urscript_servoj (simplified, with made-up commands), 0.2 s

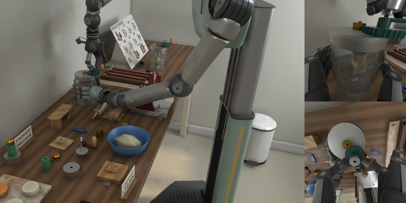R joints 97 26 -116 83 -68 8 -97, 590 -177 194, 0 -1 -100, -43 -90 1, 32, tips 0 -26 144, 23 95 136, 0 24 146, -23 93 137. L joints 20 -5 -29 49 -24 17 87, 627 -166 86, 61 -79 -9, -79 -62 1, 114, tips 0 67 146, 23 -64 147, 0 -64 147, -23 -64 147. Torso joints 927. Base. Camera 475 1311 792, -11 -88 -47, -99 10 6
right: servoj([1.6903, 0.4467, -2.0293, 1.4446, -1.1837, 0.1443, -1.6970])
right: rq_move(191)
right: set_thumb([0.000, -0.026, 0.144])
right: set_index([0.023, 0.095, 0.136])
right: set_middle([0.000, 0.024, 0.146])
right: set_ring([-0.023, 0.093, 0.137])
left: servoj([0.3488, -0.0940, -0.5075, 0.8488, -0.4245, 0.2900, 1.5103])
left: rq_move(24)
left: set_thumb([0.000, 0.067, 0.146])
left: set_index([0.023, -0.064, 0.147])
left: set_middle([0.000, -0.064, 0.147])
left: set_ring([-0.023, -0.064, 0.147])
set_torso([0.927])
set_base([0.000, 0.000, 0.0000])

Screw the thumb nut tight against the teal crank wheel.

right: servoj([1.7546, 0.4180, -2.1370, 1.4683, -1.1044, 0.1971, -2.0843])
right: set_index([0.023, 0.099, 0.133])
right: set_middle([0.000, 0.023, 0.146])
right: set_ring([-0.023, 0.099, 0.132])
left: servoj([0.3467, -0.0932, -0.5069, 0.8547, -0.4251, 0.2869, 1.5109])
left: rq_move(54)
left: set_thumb([0.000, 0.043, 0.150])
left: set_index([0.023, -0.051, 0.150])
left: set_middle([0.000, -0.052, 0.150])
left: set_ring([-0.023, -0.051, 0.150])
set_torso([0.926])
set_base([0.000, 0.000, -0.0001])
